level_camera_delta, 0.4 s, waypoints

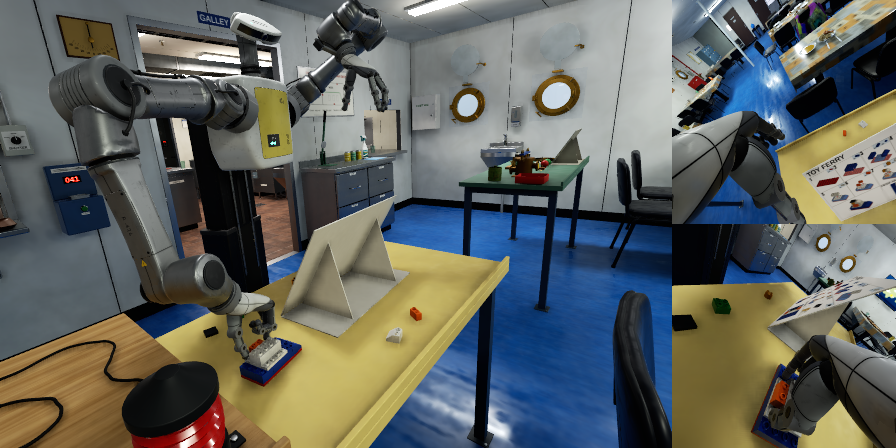R -205 423 621, 2 100 1, 52 -2 85, 30, tips 13 18 134, 16 83 135, 7 46 77, -11 43 68. L 80 -65 1039, -7 99 8, -86 -10 51, 104, tips 9 10 133, 25 -112 135, 6 -113 135, -11 -113 131. Base. Camera 477, -2 27 96, 100 8 0

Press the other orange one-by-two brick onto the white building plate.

R500497500500500500499t500500500i500500500m500501503r500500502 L500500500
